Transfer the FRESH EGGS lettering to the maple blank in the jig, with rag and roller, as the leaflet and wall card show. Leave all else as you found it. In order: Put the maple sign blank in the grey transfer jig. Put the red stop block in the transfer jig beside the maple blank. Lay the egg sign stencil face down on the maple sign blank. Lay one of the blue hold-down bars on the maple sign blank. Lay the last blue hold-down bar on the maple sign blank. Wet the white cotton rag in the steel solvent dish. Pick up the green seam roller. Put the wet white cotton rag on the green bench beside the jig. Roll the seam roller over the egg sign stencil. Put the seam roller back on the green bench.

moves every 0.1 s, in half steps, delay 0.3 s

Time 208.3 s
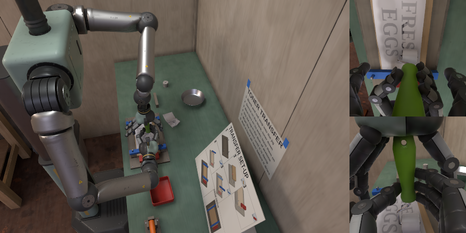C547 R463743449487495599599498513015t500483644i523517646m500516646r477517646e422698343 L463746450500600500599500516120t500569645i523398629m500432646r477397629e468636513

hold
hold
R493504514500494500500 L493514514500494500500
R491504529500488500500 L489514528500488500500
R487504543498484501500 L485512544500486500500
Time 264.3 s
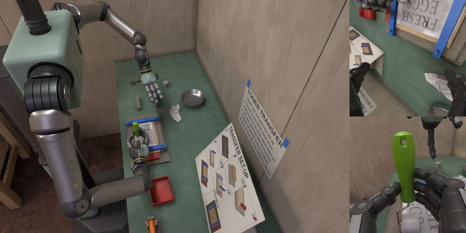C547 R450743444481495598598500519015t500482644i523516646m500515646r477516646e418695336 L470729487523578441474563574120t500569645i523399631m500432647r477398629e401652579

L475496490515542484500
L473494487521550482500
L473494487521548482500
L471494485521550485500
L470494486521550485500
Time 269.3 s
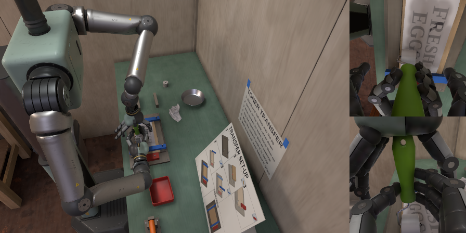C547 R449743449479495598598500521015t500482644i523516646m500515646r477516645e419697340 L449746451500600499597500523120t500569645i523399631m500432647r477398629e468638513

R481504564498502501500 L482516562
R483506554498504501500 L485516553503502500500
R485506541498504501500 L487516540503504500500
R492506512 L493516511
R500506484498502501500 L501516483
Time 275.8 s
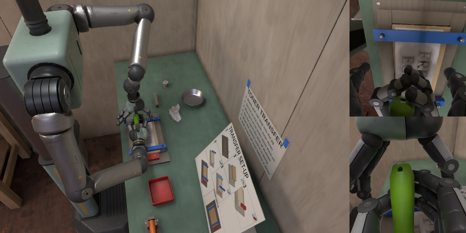C547 R448744472484496599599501516000t500498637i523503641m500510643r477500639e415705354 L448748473500600499598500518120t500569645i523399631m500432647r477398629e462635533

R514498449500488500500t500496503i500506503m500495499r500506503 L512500450501488502500
R517500443500490500500t500494504i500506503m500496500r500505503 L517498443500490500500
R519500442500494500500t500494504i500505503m500497500r500504503 L517498440e516504442
R517500440t500494503i500504502m500498500r500504502 L519500439e515502437
R516498439502504499500m500499500e507478462 L517500440500504500500
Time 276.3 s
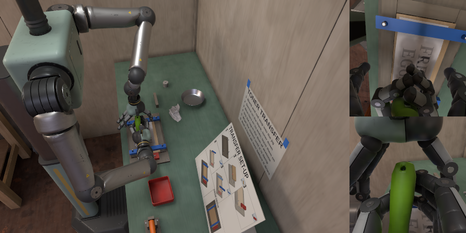C547 R449743465473495596596501527000t500498640i523503643m500511646r477504643e424702352 L450748466500600500595500530120t500569645i523399631m500432647r477398629e464637528

R514498443502510499500t500495502i500503501m500501501r500502501 L513500444500510500500
R510500450500512500500t500495502r500502501 L510500450500512500500
R507502462500512500500 L504506465500512500500t500501500
R506502479m500501500r500501500 L501508483
hold
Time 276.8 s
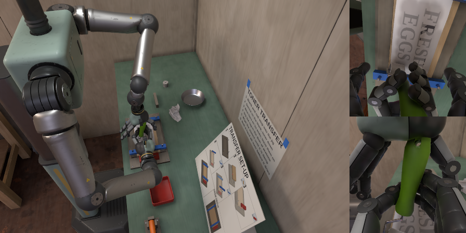C547 R455743449474495596597500526003t500489644i523509646m500510646r477509646e427697342 L455747450500600500596500529120t500569645i523399631m500432647r477398629e468637512

Rt500502499
R500500500t500503499
Rt500504498
R497498500t500505498i500497499 L497498500
Ri500497498
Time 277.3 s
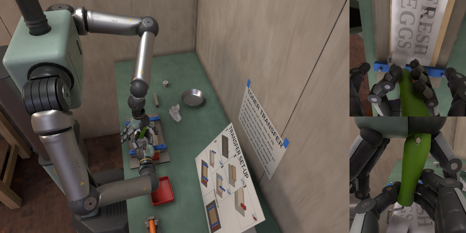C547 R456743444479495598598501521009t500484646i523513647m500511647r477511647e424696339 L457747445500600500597500524121t500570645i523399631m500432647r477398629e469637507

Rt500505498 Lt500499499
Rt500505498i500497498
Rt500506498 L497502505
Rt500506498i500497499
L497504505
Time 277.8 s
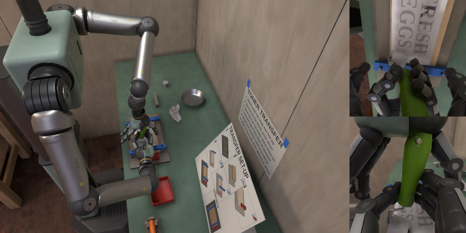C547 R456743444479495598598501521008t500485646i523512647m500511647r477511647e423696339 L457746444500600500597500524121t500570645i523399631m500432647r477398629e469637507

Ri500496499 L497506505
R500500503t500506498 L495506510t500500501
R498500507 L493506516
R499500508i500495499 L493506522t500500501
R499500508 L492506525
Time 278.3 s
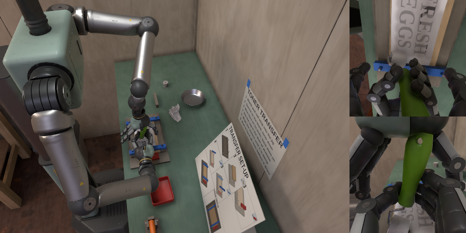C547 R456743444479495598598501521007t500486645i523512647m500511647r477511647e423696339 L457747444500600500597500524120t500569644i523399631m500432647r477398629e469637507

R499498508 L493506522
R500498506t500506498i500493498 L493506516
Rt500506497i500493497 L495504512
Ri500492497
hold
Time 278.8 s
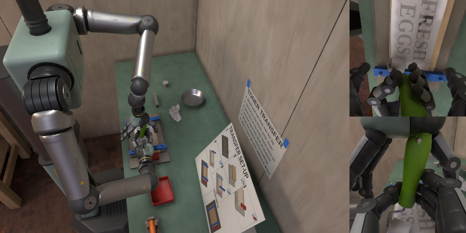C547 R455744446479495598598501521006t500487645i523513648m500511647r477511647e423697340 L456747448500600500597500524120t500569645i523399631m500432647r477398629e468637511

hold
R500498497497504503500t500502498i500495497m500503500r500503500
R500498497494510508500t500497499i500499497m500506500r500507500
R500496497491514511500t500493499i500504497m500509500r500510500 L495504504
R499496496490514513500t500490499i500507497m500509500r500509500
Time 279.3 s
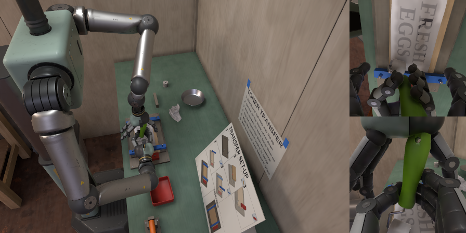C547 R455744447479495598598501521006t500488645i523513648m500511647r477511647e423697340 L456747449500600500597500524120t500569645i523399631m500432647r477398629e468637511

R498498494490514513500t500490499i500508498
R499498493492514512500t500493500i500506499
R499498493491514511500t500497501i500505500
R498496491491512511500i500502502
R497496490494510508500
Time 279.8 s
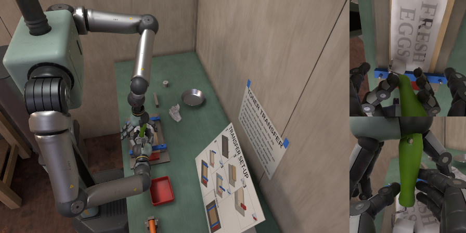C547 R456743446490502599599513510025t500479643i523519644m500521647r477521647e413696337 L456747449500600500597500524120t500569645i523399631m500432647r477398629e468637512

R497498490497506505500i500499502
R498498494498504504500i500499501
R500498500
hold
hold
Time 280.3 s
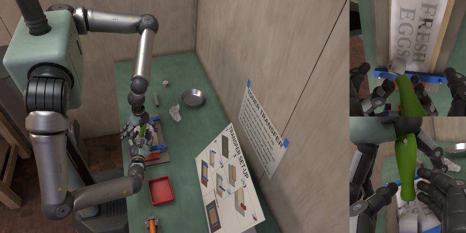C547 R456743443499508600598521500029t500475644i523523646m500522647r477522647e404695334 L456747449500600499597500524120t500569645i523399631m500432647r477398629e468637512

hold
hold
R497498503
hold
hold
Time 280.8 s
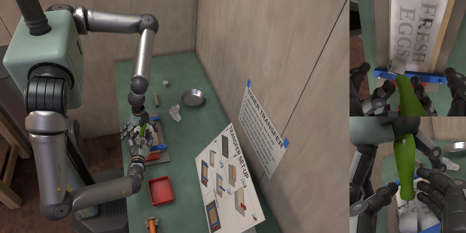C547 R456743443500508600597522499029t500475644i523523646m500522647r477522647e404695334 L456747450500600499597500524120t500569645i523399631m500432647r477398629e468637512

R497500503
hold
hold
R498498504t500502501i500497500m500496500r500496500
R500498506t500506501i500493500m500492500r500493500
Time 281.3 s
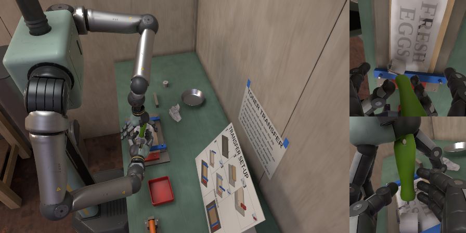C547 R456743443500508600598522499029t500475644i523523646m500522647r477522647e403695334 L456747449500600499597500524120t500569645i523399631m500432647r477398629e468637512

Rt500509500i500490500r500490500
R497500503i500495500m500494500r500495500
Rt500501499i500499499m500498499r500499499
Rt500512495i500494497m500493497r500494497
Rt500523489i500487495m500487495r500487495
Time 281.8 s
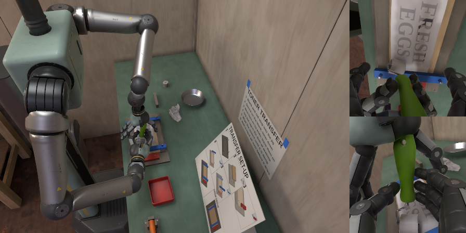C547 R456743444500508600598522499019t500479645i523518647m500517647r477517647e404695335 L456747450500600499597500524120t500569645i523399631m500432647r477398629e468637512

Rt500530484i500483493m500483493r500483493
hold
Ri500483494
hold
hold
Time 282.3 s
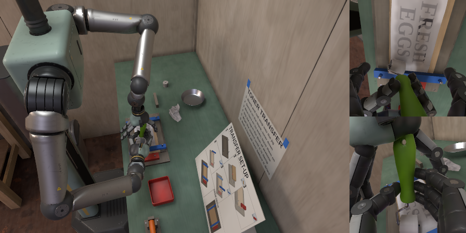C547 R456743444500508600598522499015t500482644i523517646m500515646r477515646e403695335 L456747449500600499597500524120t500569645i523399631m500432647r477398629e468637512

L497496503
L497488503
R499496498500498497500 L498484501
R500494500502496496500 L501482502
R505494503503492495500 L504486499
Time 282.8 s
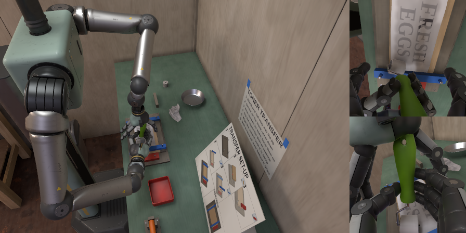C547 R456743444500508600597522499014t500482644i523516646m500515646r477515646e403695335 L456747450500600500597500524120t500569645i523399631m500432647r477398629e468637512

R507494505506488492500 L506492498
R508496506512482490500 L509496498500502500500
R512496508515478487500 L512498495
R513498510515478487500 L512500495499502498500
R512498508514478485500 L509500495
